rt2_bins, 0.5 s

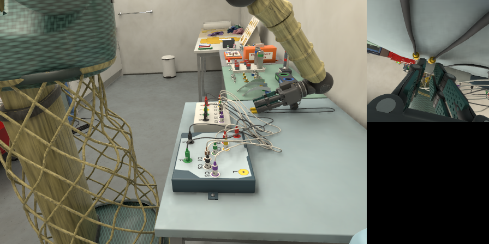R 702 -29 37, -90 23 -36, -25 -97 0, 19. Base. Camera 290 -896 424, 10 90 -43, 99 -15 -7

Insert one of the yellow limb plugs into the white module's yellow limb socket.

0 127 128 123 128 128 128 211 128 128 128
